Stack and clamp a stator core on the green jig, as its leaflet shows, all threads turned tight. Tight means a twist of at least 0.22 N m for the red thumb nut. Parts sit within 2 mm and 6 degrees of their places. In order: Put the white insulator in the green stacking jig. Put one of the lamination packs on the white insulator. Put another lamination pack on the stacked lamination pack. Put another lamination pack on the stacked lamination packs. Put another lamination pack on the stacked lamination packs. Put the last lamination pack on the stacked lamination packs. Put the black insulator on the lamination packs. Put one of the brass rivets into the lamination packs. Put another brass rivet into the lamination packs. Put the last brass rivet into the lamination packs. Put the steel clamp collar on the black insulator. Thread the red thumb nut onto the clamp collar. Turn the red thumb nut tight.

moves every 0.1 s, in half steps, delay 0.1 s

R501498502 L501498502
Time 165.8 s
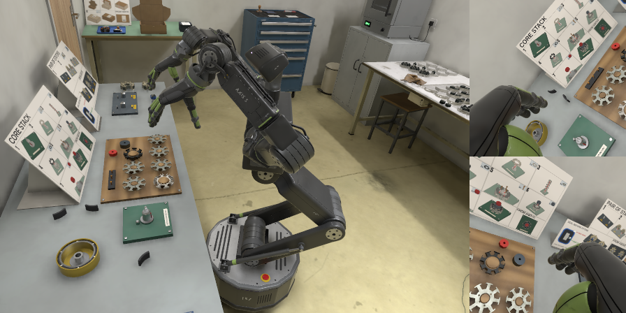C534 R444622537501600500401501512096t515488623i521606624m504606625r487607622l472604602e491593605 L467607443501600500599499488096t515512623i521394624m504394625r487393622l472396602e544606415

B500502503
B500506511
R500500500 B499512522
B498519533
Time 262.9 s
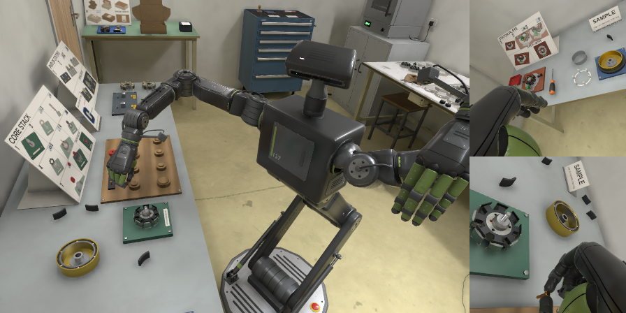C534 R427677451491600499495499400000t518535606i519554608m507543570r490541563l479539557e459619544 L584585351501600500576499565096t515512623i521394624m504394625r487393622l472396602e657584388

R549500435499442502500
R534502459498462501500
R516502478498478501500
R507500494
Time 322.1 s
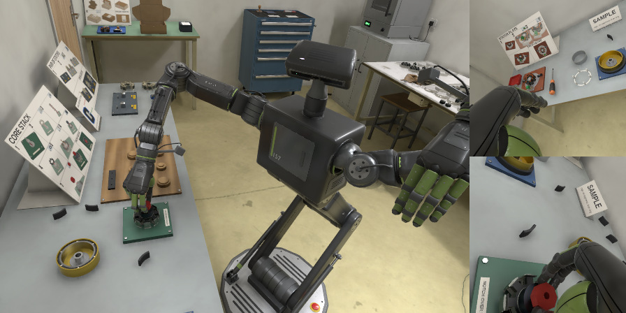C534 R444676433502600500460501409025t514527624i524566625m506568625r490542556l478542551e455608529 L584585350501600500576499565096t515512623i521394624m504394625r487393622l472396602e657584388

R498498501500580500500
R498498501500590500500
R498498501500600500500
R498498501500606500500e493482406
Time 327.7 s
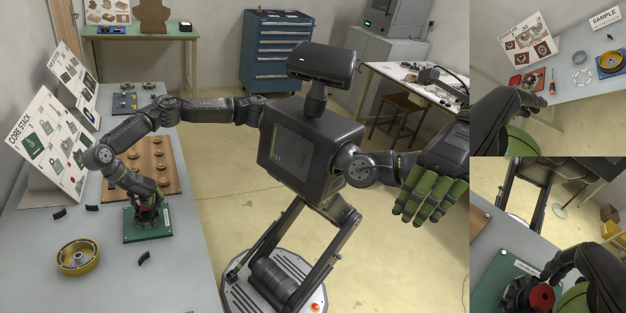C534 R444676433502600500598498518040t515519624i523574626m506575626r490540566l478540559e452621489 L584585350501600500576499565096t515512623i521394624m504394625r487393622l472396602e657584388

hold
R499498502
hold
Rt500507500i500492500m500492500
Rt500512500i500487500m500487500
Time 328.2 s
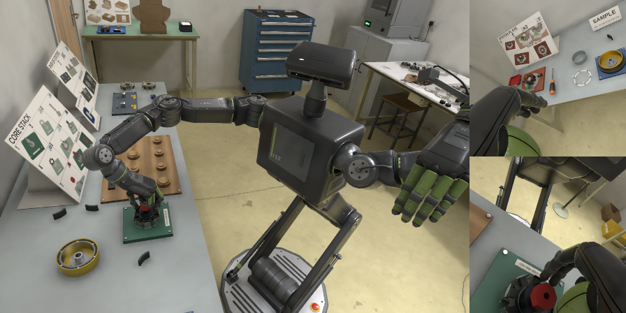C534 R444676433501600500598499518038t515520624i523573626m506574626r490540566l478540559e452621489 L584585350501600500576499565096t515512623i521394624m504394625r487393622l472396602e657584388

Rt500512500i500487500m500487500
R501498502500504500500t500506500i500498499m500497499
R499500502500512500500t501507498i499496498m500496497
R499500502500530500500t502515495i499493497m500493496r500500497l501500498
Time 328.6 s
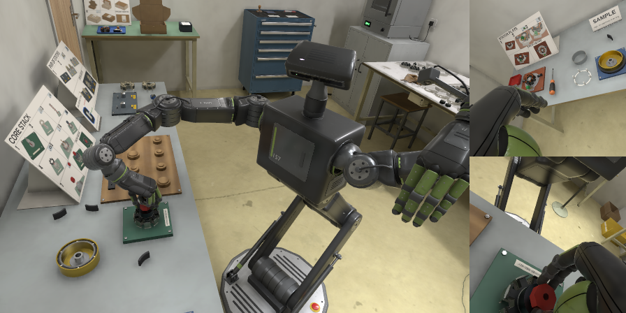C534 R444676433501600501599499511027t514526625i524567626m506568626r490540566l478540559e452621490 L584585350501600500576499565096t515512623i521394624m504394625r487393622l472396602e657584388

R501500502500552500500t503519494i499490497m499490496
R501498502498582501500r500500497l501500497e486496579
R501498502498604501500i498489497m499489496r500500497
R499498502498614501500l500500498e499486615
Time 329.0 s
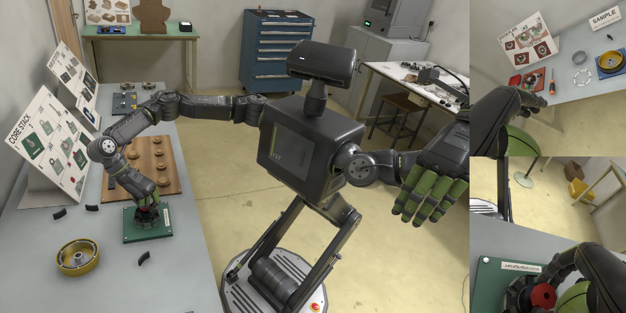C534 R444676433501600501591500458025t515527624i524566625m506567625r490540562l479540556e450621506 L584585350501600500576499565096t515512623i521394624m504394625r487393622l472396602e657583387

R499498502498612501500r500500497l500500498
R499498502498604501500
R498498501498596501500t501519495r500501497l500501498e514472569
R498498501498586501500
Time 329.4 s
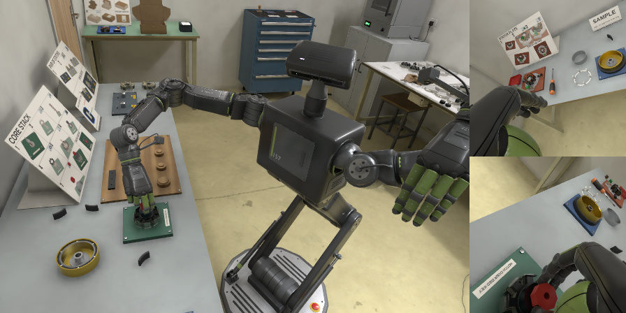C534 R444676433501600501535500406025t515526624i524566625m506567625r490540559l479540554e452616525 L584585350501600500576499565096t515512623i521394624m504394625r487393622l472396602e657584388

R498498501498574501500r500501498l500501498e514460531
R498498501500566500500
R498498501500564500500r500501498l500501498
R498498501500564500500e503488503
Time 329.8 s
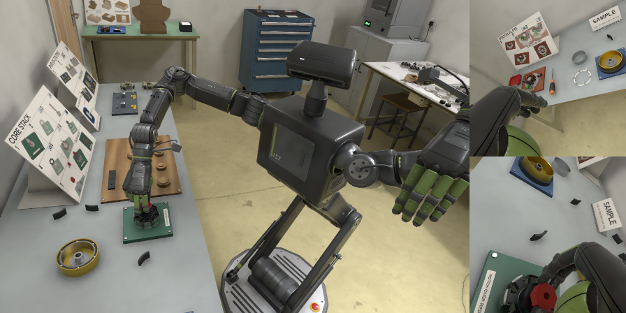C534 R444676433501600500484501401025t515526624i524566625m506567625r490541557l478541552e455608529 L584585350501600500576499565096t515512623i521394624m504394625r487393622l472396602e657584388

R499498502500564500500e498510499
R499498502500566500500r499501499e493528496
R499498502500572500500
R499498502500584500500
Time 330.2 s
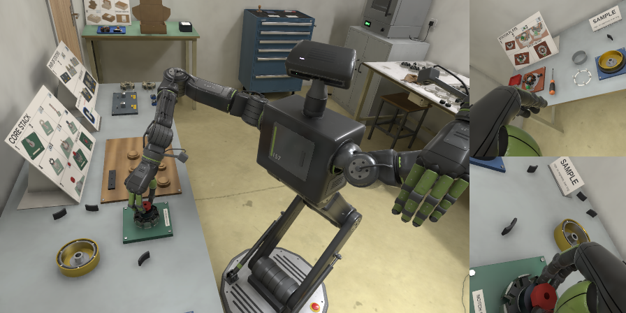C534 R444676433502600500439501421025t515527624i524566625m506567625r490542556l478542551e453612528 L584585350501600500576499565096t515512623i521394624m504394625r487393622l472396602e657584388

R498498501500594500500
R498498501500604500500e491484413
R499498502500612500500
R499498502501616502500e502488389
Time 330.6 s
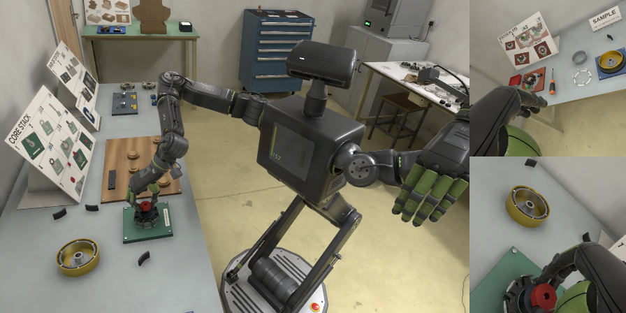C534 R444676433502600500401502485025t515526625i524566625m506567625r490542556l478542551e451610510 L584585350501600500576499565096t515512623i521394624m504394625r487393622l472396602e657584388

R499498502502616501500
R499498504502616499500e514500400
R499498504500616500500e524476407
R499498504500614500500e532462413
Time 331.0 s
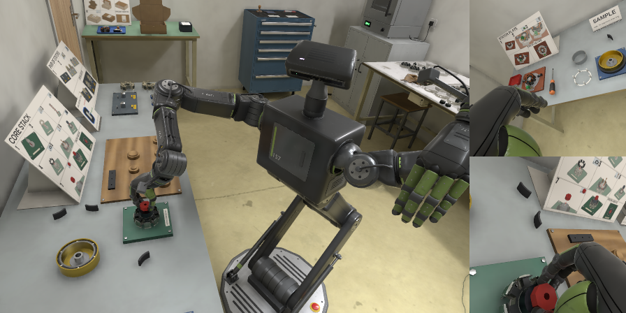C534 R444677433501600500425501566025t515526625i524565625m506567625r490542556l478542551e454607489 L584585350501600500576499565096t515512623i521394624m504394625r487393622l472396602e657584388

R499498504500610500500e529478429
R501496502500590500500e522490449
R501496502500564500500e515496466
R501496502500534500500
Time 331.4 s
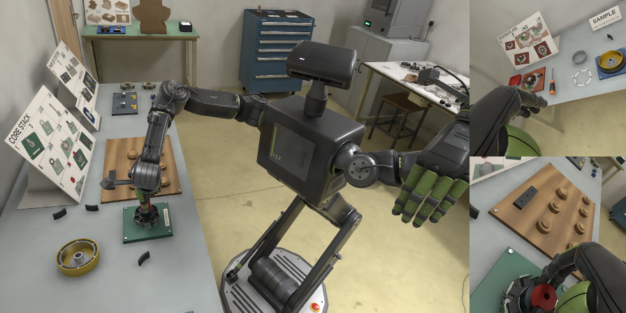C534 R443677433501600500482500598025t514526625i524565625m506567625r490542556l478542551e459604477 L584585350501600500576499565096t515512623i521394624m504394625r487393622l472396602e657583388

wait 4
R501498502t501510498i499495499m500495499
R501498504t499500500i500499500m500499500
Rt500498500i500502500m500502500
R501498502500498500500t500496500i500504500m500504500
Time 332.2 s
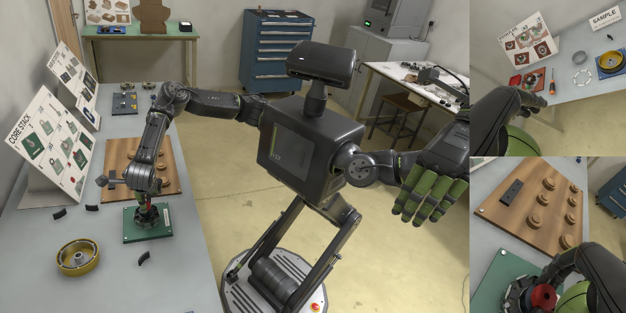C534 R444677433501600500487500599028t514524625i524567626m506568626r490542556l478542551e459604477 L584585350501600500576499565096t515512623i521394624m504394625r487393622l472396602e657584388

R501498502500482500500t500493499i500509499m500508499r500499502l500499501
R501498502500458500500i500509499r500498506l501497503
R499498504500426500500t501497500i500505500m500504500r500499505l500499504
R499498504500400500500r500499503l500499503e494466543
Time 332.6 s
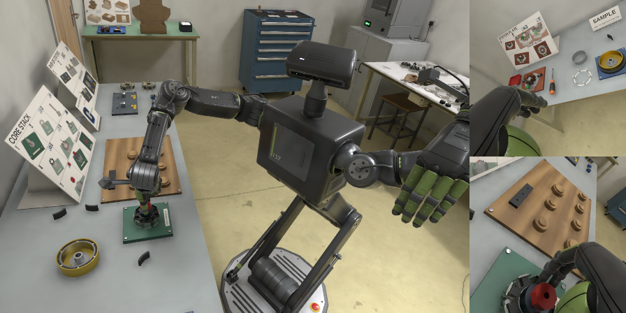C534 R444677433501600501465500594041t514518624i524575625m506575625r490541559l478540553e459602480 L584585350501600500576499565096t515512623i521394624m504394625r487393622l472396602e657584388

R499498502500388500500m500499500r500500502l500501504
R501498502500384500500i500499500r500500502l501499504
R501500502499384498500r500500502l501499504
R501498502499384498500r500500502e479512604
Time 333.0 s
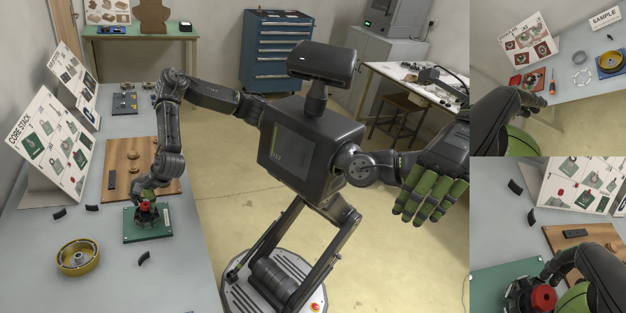C534 R444677433501600501407501536041t515519625i524575625m506575625r490541563l478539558e456597496 L584585350501600500576499565096t515512623i521394624m504394625r487393622l472396602e657584388

R501498502498386501500r500500502
R501498502498388501500r500500502
R499500502500394500500r500500502e501518596
R499498502500402500500
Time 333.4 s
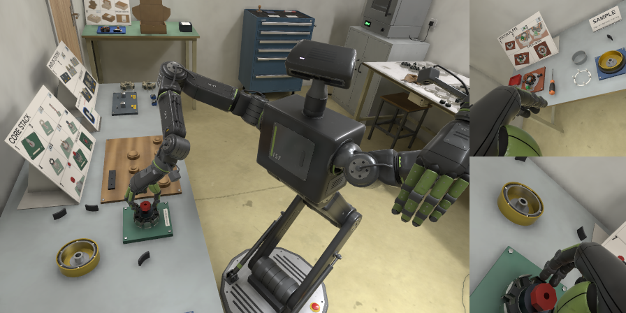C534 R444677433501600501417502445041t515519625i524575625m506575625r490540565l479539559e454601518 L584585350501600500576499565096t515512623i521394624m504394625r487393622l472396602e657584388

R499498502498414499500
R496498501498428499500
R496500501499436498500
R498500501499438498500
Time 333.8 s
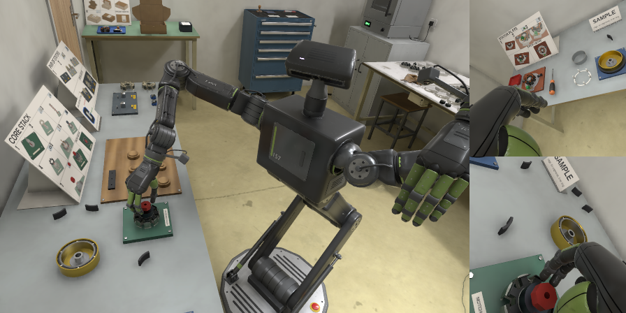C534 R444676433501600501456501410041t515519625i524575625m506575625r490540566l479539559e455605528 L584585350501600500576499565096t515512623i521394624m504394625r487393622l472396602e657584388

R498498501498438499500e494544514
R498498501498436501500e490560509
R497500503500436500500
R499500502500432500500
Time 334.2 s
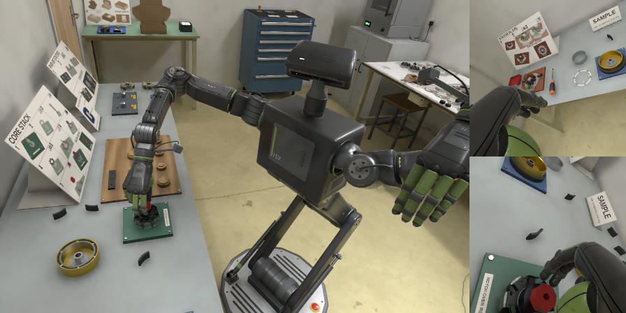C534 R444676433502600501507500400041t515519625i524575625m506575625r490540566l479539559e453614529 L584585350501600500576499565096t515512623i521394624m504394625r487393622l472396602e657584388

R500500500500422500500
R502500499500414500500
R500498500500404500500e486522427
R501498502500392500500
